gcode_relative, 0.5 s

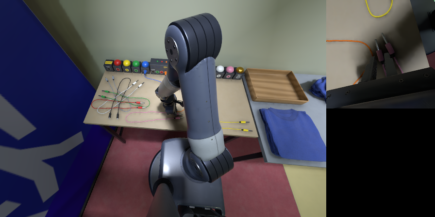R 354 111 40, 0 -33 -94, -100 5 -2, 20. Base. Head 5 62. Camera 5 160 729, 47 4 -88, 9 -100 0

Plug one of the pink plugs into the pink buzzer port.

G91 G1 X-0.2 Y-3.8 Z-24.3
